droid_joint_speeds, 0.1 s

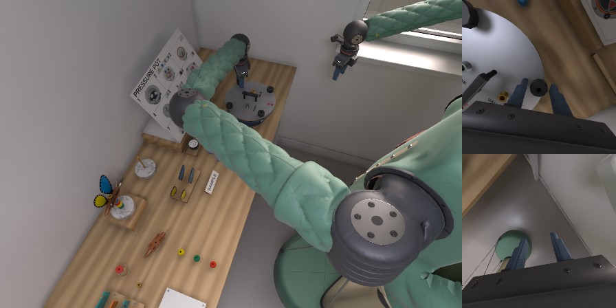R joints 91 76 -115 121 -103 69 40, 587 -445 177, 0 1 -100, 13 -99 -1, 45. L joints 79 9 -101 67 84 -73 128, 882 -112 118, 0 0 -100, 93 -38 0, 44. Torso joints 839. Base. Camera 126 475 1073, 42 -28 -86, -61 -79 -4

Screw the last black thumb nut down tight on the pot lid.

[0.00, 0.00, 0.00, 0.00, 0.00, 0.00, 0.00, 0.59, 0.01, -0.01, -0.01, -0.01, 0.00, -0.04, 0.01, 0.96, 0.000, 0.000, 0.000, 0.00]
